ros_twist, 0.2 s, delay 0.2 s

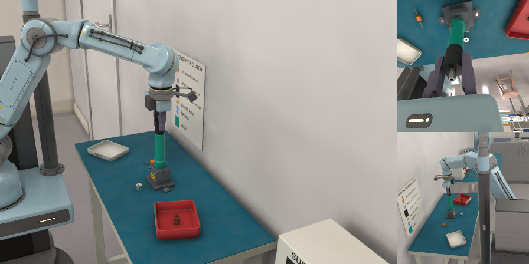R 314 466 199, -1 0 -100, 100 5 -1, 27. Base. Camera 1323 72 669, -81 42 -41, 44 90 3

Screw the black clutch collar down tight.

twist: {linear: {x: 0.011, y: 0.007, z: 0.007}, angular: {x: -0.01, y: -0.02, z: 0.33}}
gripper: {position: 0.037}
cmd_vel: {linear: {x: 0.000, y: 0.000}, angular: {z: 0.00}}
